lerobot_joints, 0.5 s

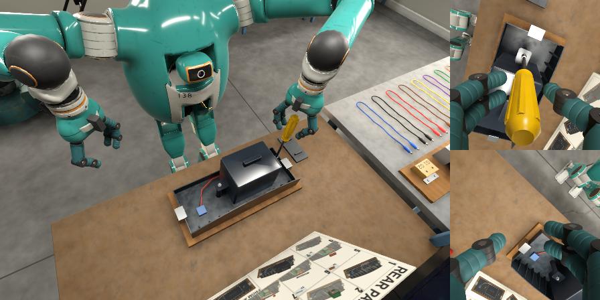R joints 111 96 -84 122 115 -93 -85, 337 -316 295, 0 0 -100, -70 72 0, 40, tips 0 -29 145, 12 28 147, -12 28 146. L joints 110 59 -83 97 -70 89 79, 457 146 268, 0 0 -100, 95 32 0, 39, tips 0 28 146, 12 -27 146, -12 -28 147. Torso joints 486. Base. Camera 704 -227 742, -46 31 -83, 47 88 6
{"right_j1.pos": 111.3, "right_j2.pos": 96.1, "right_j3.pos": -83.6, "right_j4.pos": 121.7, "right_j5.pos": 115.2, "right_j6.pos": -93.5, "right_j7.pos": -85.1, "right_grip.pos": 32, "right_thumb_x.pos": 0.0, "right_thumb_y.pos": -29.4, "right_thumb_z.pos": 145.1, "right_index_x.pos": 11.5, "right_index_y.pos": 28.1, "right_index_z.pos": 146.7, "right_middle_x.pos": -11.5, "right_middle_y.pos": 28.0, "right_middle_z.pos": 146.5, "left_j1.pos": 109.6, "left_j2.pos": 58.6, "left_j3.pos": -83.2, "left_j4.pos": 96.8, "left_j5.pos": -70.0, "left_j6.pos": 89.0, "left_j7.pos": 78.8, "left_grip.pos": 31, "left_thumb_x.pos": 0.0, "left_thumb_y.pos": 28.4, "left_thumb_z.pos": 145.6, "left_index_x.pos": 11.5, "left_index_y.pos": -26.8, "left_index_z.pos": 146.4, "left_middle_x.pos": -11.5, "left_middle_y.pos": -27.7, "left_middle_z.pos": 146.9, "t1.pos": 486.3, "forward.pos": 0.0, "left.pos": 0.0, "turn_left.pos": 0.0}

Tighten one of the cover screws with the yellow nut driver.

{"right_j1.pos": 111.2, "right_j2.pos": 96.1, "right_j3.pos": -83.6, "right_j4.pos": 121.7, "right_j5.pos": 115.2, "right_j6.pos": -93.5, "right_j7.pos": -85.2, "right_grip.pos": 32, "right_thumb_x.pos": 0.0, "right_thumb_y.pos": -29.5, "right_thumb_z.pos": 145.1, "right_index_x.pos": 11.5, "right_index_y.pos": 27.6, "right_index_z.pos": 146.6, "right_middle_x.pos": -11.5, "right_middle_y.pos": 28.4, "right_middle_z.pos": 146.4, "left_j1.pos": 112.4, "left_j2.pos": 58.9, "left_j3.pos": -87.3, "left_j4.pos": 97.2, "left_j5.pos": -68.1, "left_j6.pos": 86.7, "left_j7.pos": 126.3, "left_grip.pos": 30, "left_thumb_x.pos": 0.0, "left_thumb_y.pos": 28.1, "left_thumb_z.pos": 144.9, "left_index_x.pos": 11.5, "left_index_y.pos": -26.4, "left_index_z.pos": 145.8, "left_middle_x.pos": -11.5, "left_middle_y.pos": -27.6, "left_middle_z.pos": 147.0, "t1.pos": 486.4, "forward.pos": 0.0, "left.pos": -0.1, "turn_left.pos": 0.0}
